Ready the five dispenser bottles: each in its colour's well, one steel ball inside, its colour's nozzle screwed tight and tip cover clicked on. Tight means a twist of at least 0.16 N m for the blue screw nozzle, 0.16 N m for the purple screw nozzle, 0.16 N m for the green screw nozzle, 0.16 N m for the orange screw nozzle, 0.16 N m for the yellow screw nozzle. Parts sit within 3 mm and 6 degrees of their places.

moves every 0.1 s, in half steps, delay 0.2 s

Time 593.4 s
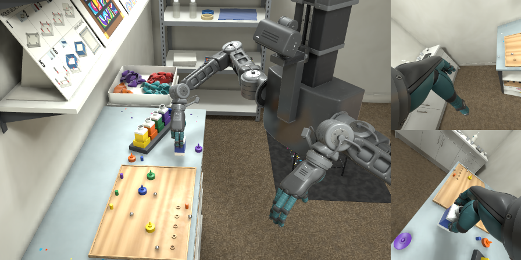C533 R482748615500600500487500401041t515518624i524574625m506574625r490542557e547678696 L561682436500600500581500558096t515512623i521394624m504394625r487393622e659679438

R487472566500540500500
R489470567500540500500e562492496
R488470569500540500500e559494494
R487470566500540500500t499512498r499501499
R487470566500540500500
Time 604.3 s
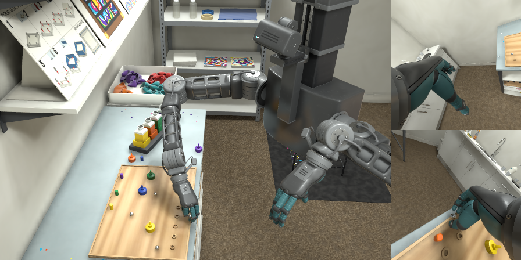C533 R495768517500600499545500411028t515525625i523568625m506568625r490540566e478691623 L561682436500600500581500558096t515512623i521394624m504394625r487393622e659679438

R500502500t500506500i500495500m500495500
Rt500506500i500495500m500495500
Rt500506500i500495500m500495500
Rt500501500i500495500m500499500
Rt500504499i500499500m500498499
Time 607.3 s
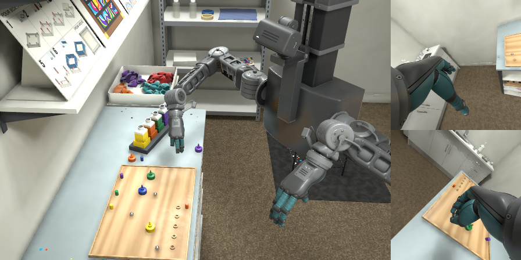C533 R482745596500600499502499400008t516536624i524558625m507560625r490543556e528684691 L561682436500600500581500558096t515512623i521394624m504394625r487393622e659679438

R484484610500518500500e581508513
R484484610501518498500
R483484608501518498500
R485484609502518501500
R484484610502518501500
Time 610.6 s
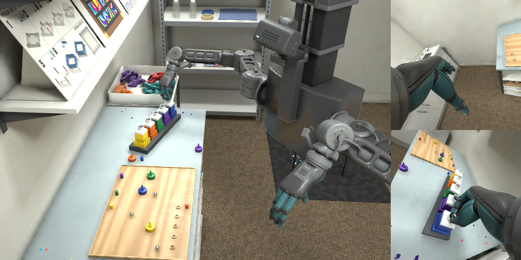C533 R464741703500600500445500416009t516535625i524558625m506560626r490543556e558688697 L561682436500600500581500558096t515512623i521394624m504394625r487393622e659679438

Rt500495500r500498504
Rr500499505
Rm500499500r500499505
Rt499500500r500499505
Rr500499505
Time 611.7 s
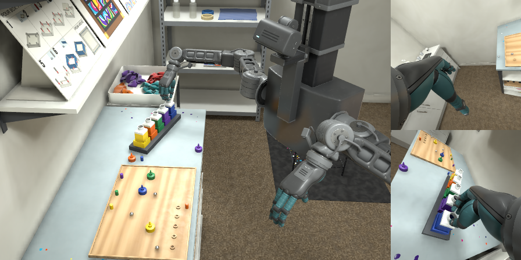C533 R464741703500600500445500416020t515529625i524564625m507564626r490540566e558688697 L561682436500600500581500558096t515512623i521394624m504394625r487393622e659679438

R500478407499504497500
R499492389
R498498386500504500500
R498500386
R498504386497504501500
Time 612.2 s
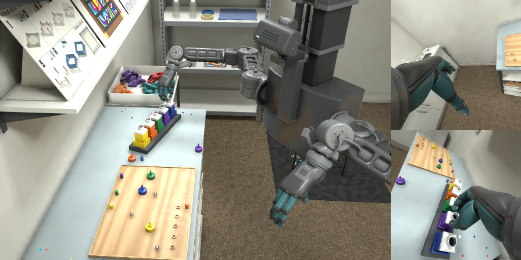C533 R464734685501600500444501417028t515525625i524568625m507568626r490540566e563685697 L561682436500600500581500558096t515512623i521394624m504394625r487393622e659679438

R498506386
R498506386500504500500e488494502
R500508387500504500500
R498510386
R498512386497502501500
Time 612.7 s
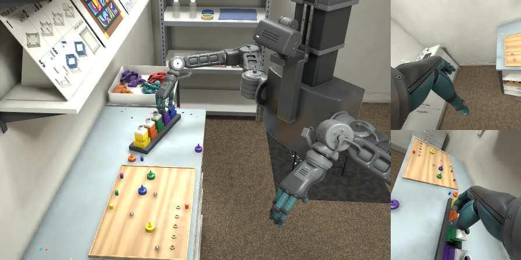C533 R464735656501600500441501419028t515525625i524568625m507568626r490540566e563683697 L561682436500600500581500558096t515512623i521394624m504394625r487393622e659679438

R498512386498504499500
R500512387500504500500e440492498
R499512389 Le500500500
R498512386499504502500
R498514386
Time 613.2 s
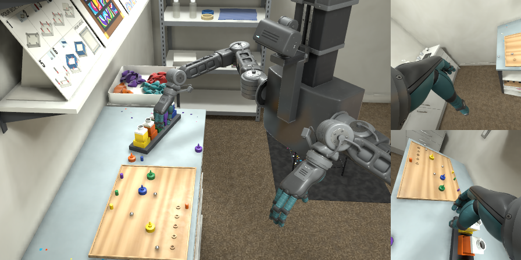C533 R465738626501600501438501421028t515525625i524568625m507568626r490540566e551679697 L561682436500600500581500558096t515512623i521394624m504394625r487393622e659678438

R498510386497504501500
R500512387498504499500
R500512387
R498512386500504500500
R498512386
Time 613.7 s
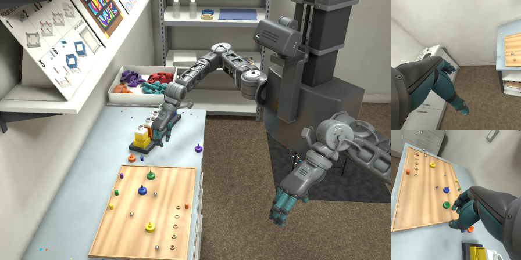C533 R465741597501600500436500423028t515525625i524568625m507568626r490540566e528679691 L561682436500600500581500558096t515512623i521394624m504394625r487393622e659679438

R498512386499504502500
R499512389499504502500
R500512387500504500500
R498512386500504500500
R498512386e426510402
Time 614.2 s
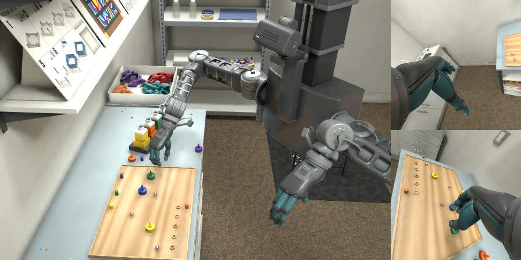C533 R465744567500600500434500425028t515525625i524568625m507568626r490540566e502683674 L561682436500600500581500558096t515512623i521394624m504394625r487393622e659679438

R499512389500504500500
R499510389499504502500
R500514387497504501500
R500514387500504500500
R498512386500504500500e472510386
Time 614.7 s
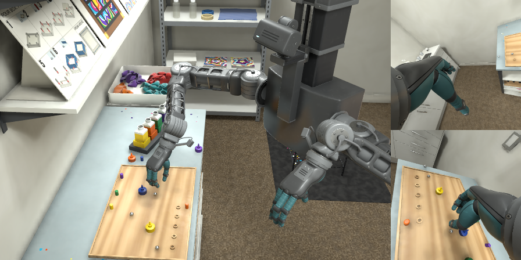C533 R465747538501600500431501428028t515525625i524568625m507568626r490540566e484687647 L561682436500600500581500558096t515512623i521394624m504394625r487393622e659679438

R498510386e481506386
R497510388499502502500e491510388
R499512389499504502500e500514387
R500514387e508512388
R500512387497504501500e516514390
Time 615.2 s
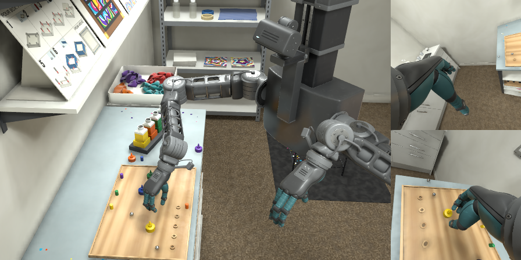C533 R466751508501600500429501430028t515525625i524568625m507568626r490540566e478690617 L561682436500600500581500558096t515512623i521394624m504394625r487393622e659679438

R497512388499504502500e525508389
R497512388500504500500
R497514388
R499518393497504501500
R499526419
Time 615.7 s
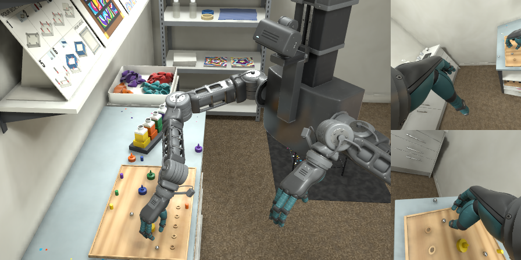C533 R466754479501600500426501432028t515525625i524568625m507568626r490540566e484693586 L561682436500600500581500558096t515512623i521394624m504394625r487393622e659679438

R499532452
R496524479
R497512492
hold
hold
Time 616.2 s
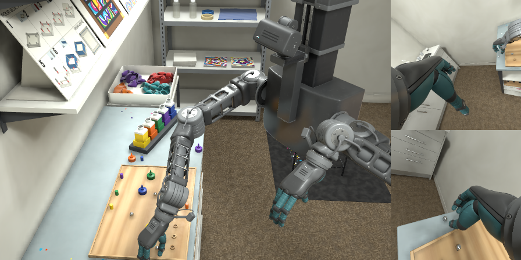C533 R466760461501600500425501434028t515525625i524568625m507568626r490540566e495697567 L561682436500600500581500558096t515512623i521394624m504394625r487393622e659679438

hold
R500500500
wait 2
R504520495502500501500
R508540491
R508550491502500501500
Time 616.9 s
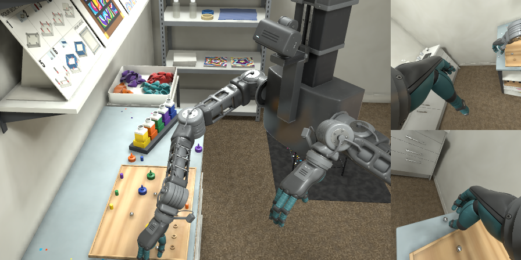C533 R466761460501600499425500434028t515525625i524568625m507568626r490540566e495697567 L561682436500600500581500558096t515512623i521394624m504394625r487393622e659679438

R503544497
R500528500
R500514500
hold
hold
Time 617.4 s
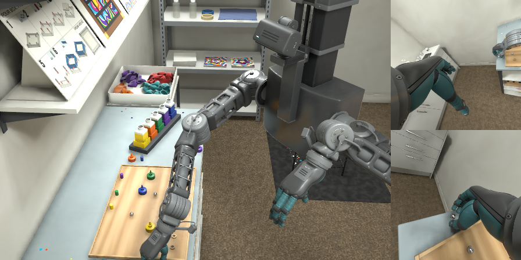C533 R467771459500600501425501434028t515525625i524568625m507568626r490540566e500702564 L561682436500600500581500558096t515512623i521394624m504394625r487393622e659679438

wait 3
R500504500
R499512502
R499516502t500508500i500495500m500494500
R500512500
R500506500t501508499i500495500m500494500
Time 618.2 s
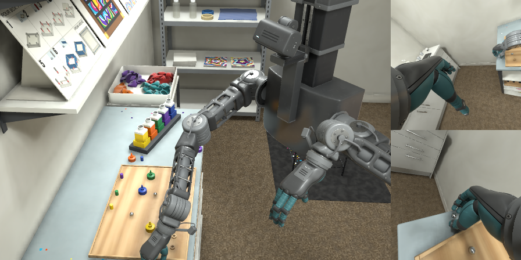C533 R467772459500600501425500434028t515526625i524568625m507568626r490540566e500703564 L561682436500600500581500558096t515512623i521394624m504394625r487393622e659679438

Rt501509499i500495500m500494500
R499504502i500495500m500494500
Ri499494500m500494500
Rt500501499i499494500m500499499
Ri500496500
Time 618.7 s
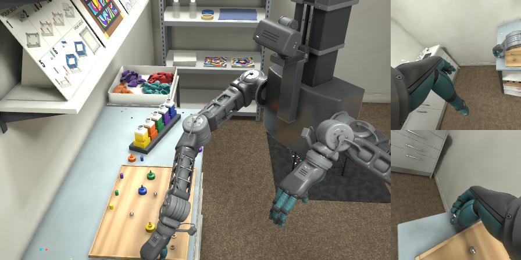C533 R467773459500600501425501433011t515534625i524559626m507559626r490540566e501703563 L561682436500600500581500558096t515512623i521394624m504394625r487393622e659679438

Rt501508498i500498499m499496498
Rt501513497i499498498m499493498r500500497
Ri499497498
Rt501511497r500500497
Rr500500497
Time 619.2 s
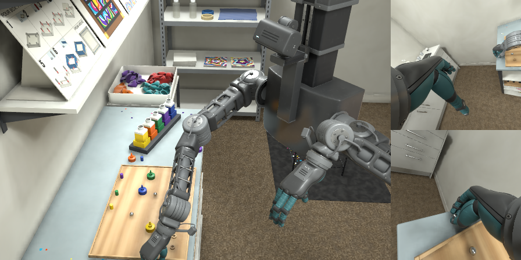C533 R467773459500600500425500434009t515534625i524558625m506558626r490540564e501703563 L561682436500600500581500558096t515512623i521394624m504394625r487393622e659679438

R499488502i499496499
R501462503r500500497
R500428500
R499400497498500499500r500501497
R499388502e473446517
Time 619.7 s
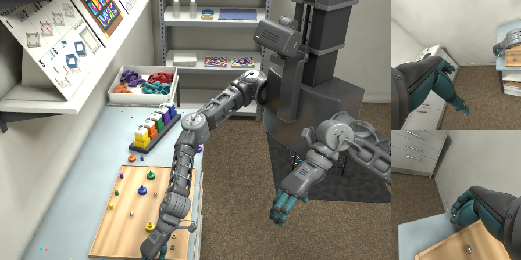C533 R468768460500600500425500434008t515535625i524557626m506558626r490540560e499702564 L561682436500600500581500558096t515512623i521394624m504394625r487393622e659679438

R500386511
R497400533500498500500r500501498
R492424564500494500500
R488454595500494500500
R486480609501492498500e449486615
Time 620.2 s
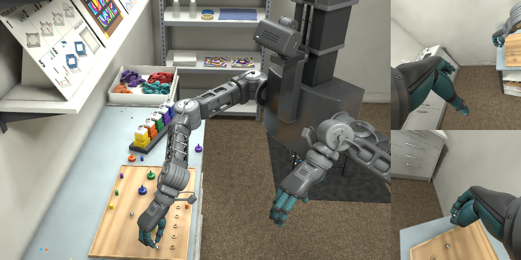C533 R467741464500600499426499433008t515535625i524557626m506558626r490542557e492690571 L561682436500600500581500558096t515512623i521394624m504394625r487393622e659679438

R487496614501492498500
R486500616501492498500
R486500616501492498500
R486500616503490499500
R488500616503490499500e497496614
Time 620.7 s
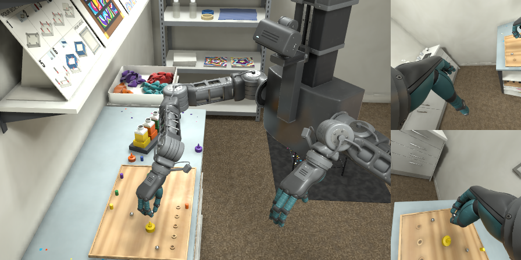C533 R463736492500600499431499428008t515535625i524557626m506558626r490542556e479687599 L561682436500600500581500558096t515512623i521394624m504394625r487393622e659679438

R489498615501492498500e506490615
R487498614501492498500
R486500616501492498500
R486498616500492500500
R487498614500492500500
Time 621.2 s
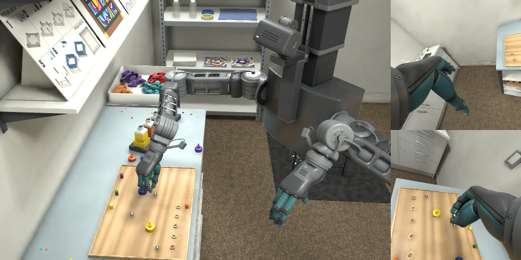C533 R459735522500600499437499423008t515535625i524557626m506558626r490542556e479686630 L561682436500600500581500558096t515512623i521394624m504394625r487393622e659679438

R487498614501492498500t499510497r500501500
R487498614501492498500
R487496614500492500500
R487498614502492501500
R487498614503492499500
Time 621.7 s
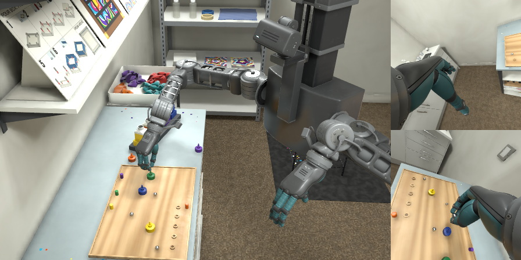C533 R455735551500600499442499418008t514535625i524557626m506558626r490543556e489685658 L561682436500600500581500558096t515512623i521394624m504394625r487393622e659679438

R487496614501490498500
R485496613500492500500
R485498613500492500500
R487498603501492498500
R490498585501494498500e549496534
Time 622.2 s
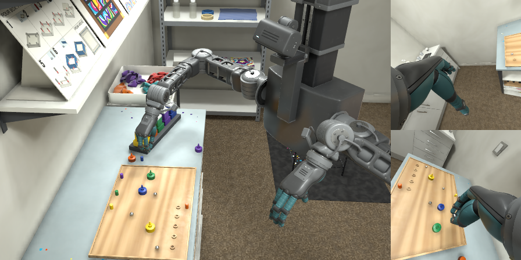C533 R451734581499600499449499414008t514535625i524557626m506558626r490543556e507681678 L561682436500600500581500558096t515512623i521394624m504394625r487393622e659679438

R494498554500496500500
R496500524
hold
hold
hold
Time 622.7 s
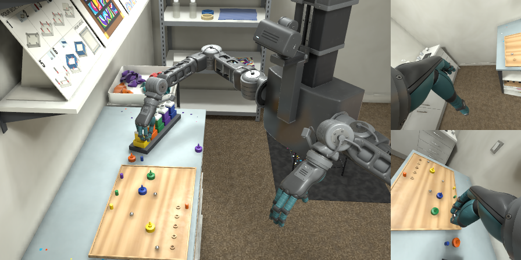C533 R449733596500600499452499412008t514535625i524557626m506558626r490543556e518679686 L561682436500600500581500558096t515512623i521394624m504394625r487393622e659679438

B497502500
B487510500
B475520500
B467528500
B467528500
